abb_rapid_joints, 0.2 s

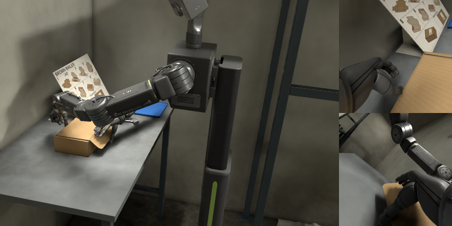R joints 42 38 -87 102 9 6 37, 405 51 919, 19 62 -76, 22 73 64, 81, tips 14 -13 102, 18 89 104, 3 90 105, -10 90 102, -24 88 86. L joints 61 16 -73 59 70 -43 11, 632 0 932, -13 -23 -97, -86 51 0, 31, tips 11 -20 104, 20 -63 105, 5 -63 105, -8 -34 56, -18 -33 50. Torso joints 830. Base. Camera -125 1455 1699, 16 -91 -39, -98 -20 7
T_ROB_R: MoveAbsJ [42.2,38.5,-87.3,101.7,8.9,6.0,36.7], vmax, fine, tool0;
T_ROB_R: g_MoveTo 80.6;
T_ROB_R: Set_thumb [14.4,-13.3,102.3];
T_ROB_R: Set_index [17.9,89.1,104.2];
T_ROB_R: Set_middle [3.4,89.8,105.3];
T_ROB_R: Set_ring [-10.5,89.8,102.5];
T_ROB_R: Set_little [-23.6,88.0,85.7];
T_ROB_L: MoveAbsJ [61.2,15.7,-73.0,58.5,70.3,-43.3,11.2], vmax, fine, tool0;
T_ROB_L: g_MoveTo 30.6;
T_ROB_L: Set_thumb [11.1,-19.8,104.2];
T_ROB_L: Set_index [19.9,-62.9,105.2];
T_ROB_L: Set_middle [5.2,-63.3,105.3];
T_ROB_L: Set_ring [-8.2,-33.8,55.7];
T_ROB_L: Set_little [-17.8,-32.7,50.4];
Set_torso [830.1];
Set_base [0.0,0.0,0.0];

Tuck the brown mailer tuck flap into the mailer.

T_ROB_R: MoveAbsJ [42.2,39.8,-85.3,104.3,9.4,5.4,36.8], vmax, fine, tool0;
T_ROB_R: g_MoveTo 80.1;
T_ROB_R: Set_thumb [11.4,-13.2,101.7];
T_ROB_R: Set_index [18.4,89.1,104.3];
T_ROB_R: Set_ring [-10.6,90.0,102.4];
T_ROB_R: Set_little [-23.5,88.1,85.8];
T_ROB_L: MoveAbsJ [60.7,15.8,-73.3,59.1,69.7,-43.0,11.9], vmax, fine, tool0;
T_ROB_L: g_MoveTo 34.9;
T_ROB_L: Set_thumb [12.8,-14.7,104.4];
T_ROB_L: Set_index [19.8,-63.0,105.2];
T_ROB_L: Set_middle [5.2,-63.2,105.4];
T_ROB_L: Set_ring [-8.2,-33.8,54.9];
T_ROB_L: Set_little [-17.6,-32.8,50.5];
Set_base [0.1,0.0,0.0];
